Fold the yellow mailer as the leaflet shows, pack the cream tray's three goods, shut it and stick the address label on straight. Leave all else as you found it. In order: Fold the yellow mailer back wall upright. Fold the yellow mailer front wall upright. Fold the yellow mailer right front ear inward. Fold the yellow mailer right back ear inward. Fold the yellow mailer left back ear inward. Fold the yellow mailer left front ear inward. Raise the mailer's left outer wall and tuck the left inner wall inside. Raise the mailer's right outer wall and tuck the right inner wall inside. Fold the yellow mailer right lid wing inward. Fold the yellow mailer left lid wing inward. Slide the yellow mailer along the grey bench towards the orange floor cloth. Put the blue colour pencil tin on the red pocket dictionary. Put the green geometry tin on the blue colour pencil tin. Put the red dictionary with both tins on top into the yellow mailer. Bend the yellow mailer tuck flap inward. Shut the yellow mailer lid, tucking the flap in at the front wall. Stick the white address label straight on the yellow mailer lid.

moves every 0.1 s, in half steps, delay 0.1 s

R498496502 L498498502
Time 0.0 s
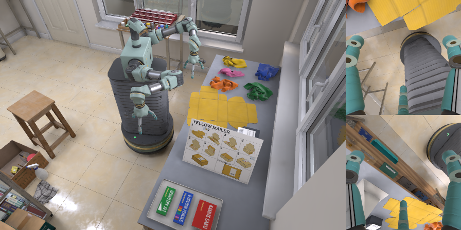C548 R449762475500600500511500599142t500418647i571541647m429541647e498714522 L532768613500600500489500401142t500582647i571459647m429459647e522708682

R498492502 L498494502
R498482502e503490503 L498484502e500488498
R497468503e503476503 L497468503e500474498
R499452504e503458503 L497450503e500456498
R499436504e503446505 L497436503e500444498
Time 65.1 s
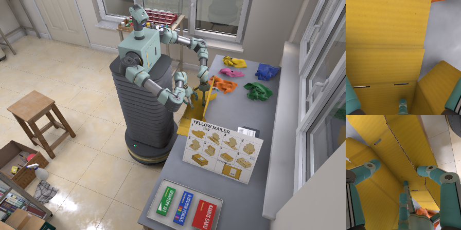C548 R525795550534593488486518597079t500446646i528522647m454526647e496731488 L559817590517598505594482528142t500609627i597444627m405444629e546740655

R475446474i513503500 Li490503507m507496503
R481452473i513503500 Li490503507
hold
Lm508498505
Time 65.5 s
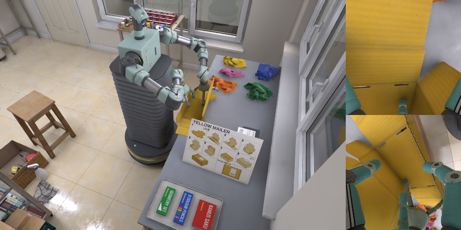C548 R520788547534593488486518597087t500446646i541525647m454526647e496725485 L559817591517598505595482527142t500609627i596445628m404443627e546740655

hold
Lm509499505
hold
Lm510500506
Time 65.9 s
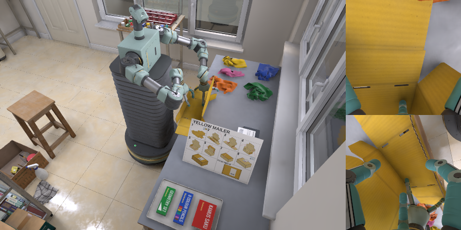C548 R520786546534593488486518597090t500446646i546527647m454526647e496723484 L559817591517598506595483527142t500609627i595445629m404442627e546740655

Lm509500506
hold
R500500500 Lm509500505
Lm510500506
Li491501506
Lm509500506
hold
R500498500
Lm510501506
R497498495t500496501i504502500m496502500 Li490501506
R487500477501500506500t500488501i511506500m489506500e478506477
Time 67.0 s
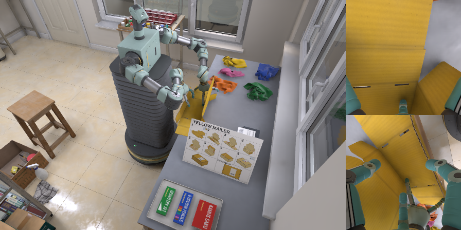C548 R520786546534593488486518597090t500446646i546527647m454526647e496723484 L559817590517598505595482526142t500609627i596445628m404444628e546740655

R473500453499500512500t500481500i518510500m483510500e461502455
R456502419499498522500t500476500i521512500m479512500
R442502391500498529500t500476495i524513494m477514494
R435504375499498533500t500476489i523513488m477514488
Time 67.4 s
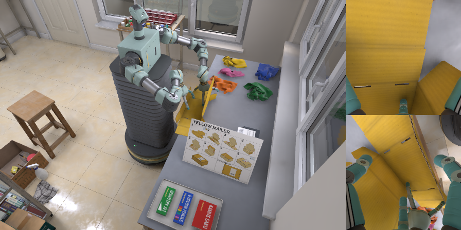C548 R517787540529595487485517597129t500427647i563536647m437536647e491723479 L559817590517598505595483526142t500609627i595445629m404445629e546740655

R432502370501498535500t500475483i525514483m475514483
R434502371501498535500t500480485i519511486m480511486
R436502371501498535500t500489491e383484427
R436512373497500532500t500494495i505503496
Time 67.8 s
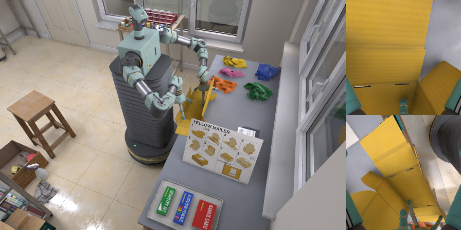C548 R507787520512598488481515597142t500396632i591552633m409552633e474719463 L559817590517598505595482526142t500609627i595445629m404445629e546740655

R436526382492500529500
R440546393485500523500
R442562408478500518500 Li491500506m509499505
R448566427477500513500
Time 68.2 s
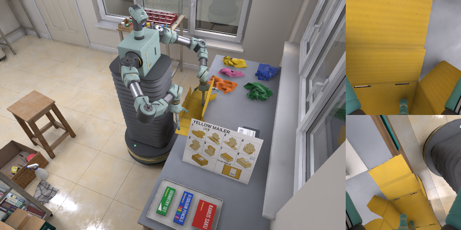C548 R497791501497599485479514597142t500391627i596555629m404555629e459719455 L559817590517598505595482526142t500609627i595445629m405445629e546740655

R449562452479500510500
R438556484487500505500
R421552513 Lm509499505
R415546535
